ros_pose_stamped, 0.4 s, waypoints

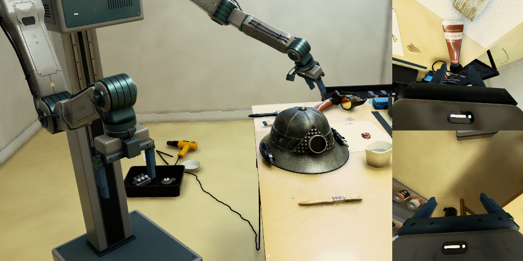R 599 -239 181, 0 0 -100, 0 100 0, 110. L 376 772 96, 6 52 -85, -98 21 6, 54. Camera 1359 -632 648, -73 57 -39, 64 77 -7
right_pose: {position: {x: 0.5994, y: -0.2391, z: 0.1807}, orientation: {x: 0.000, y: -1.000, z: 0.001, w: 0.001}}
right_gripper: {position: 0.1100}
left_pose: {position: {x: 0.3757, y: 0.7717, z: 0.0960}, orientation: {x: -0.599, y: 0.752, z: 0.193, w: 0.196}}
left_gripper: {position: 0.0538}

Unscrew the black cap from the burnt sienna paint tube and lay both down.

right_pose: {position: {x: 0.5995, y: -0.2390, z: 0.1807}, orientation: {x: 0.000, y: -1.000, z: 0.001, w: 0.001}}
left_pose: {position: {x: 0.3824, y: 0.7634, z: 0.0888}, orientation: {x: -0.631, y: 0.718, z: 0.193, w: 0.220}}
